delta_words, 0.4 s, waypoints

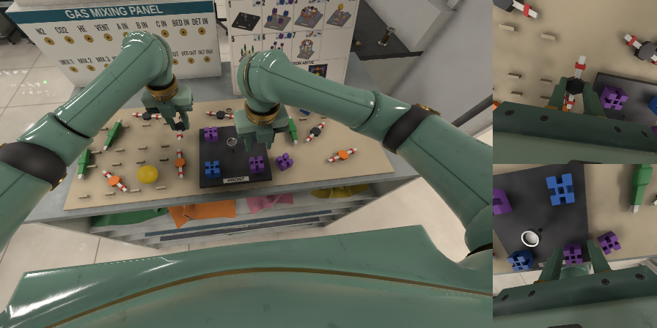R 32 423 285, 1 100 1, 98 -1 21, 43. L -194 441 371, 0 100 -1, 100 0 10, 28. Base. Camera 1388, 0 88 48, 100 0 0

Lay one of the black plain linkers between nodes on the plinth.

R right 11 up 8 away 95 ccw 15 open 1 L right 75 up 21 near 56 tipnear 3 ccw 2 close 10 B500500500
